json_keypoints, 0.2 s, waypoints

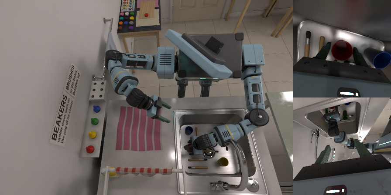R 430 -221 1145, 13 76 -64, -99 3 -17, 75. L 538 -66 794, 3 -26 -97, -99 -11 0, 68. Base. Camera 743 -216 1975, -44 -14 -89, -9 99 -11
{"right": {"points": [414.8, -311.9, 1222.0, 477.0, -222.1, 1153.3, 383.4, -219.5, 1137.5]}, "left": {"points": [535.2, -35.1, 909.8, 494.6, -70.8, 794.0, 582.0, -60.8, 793.7]}, "base": [0.0, 0.0, 0.000]}

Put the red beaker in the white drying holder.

{"left": {"points": [535.4, -34.9, 909.8, 496.3, -70.5, 794.0, 580.7, -60.7, 793.7]}, "base": [-0.3, 0.0, 0.000]}
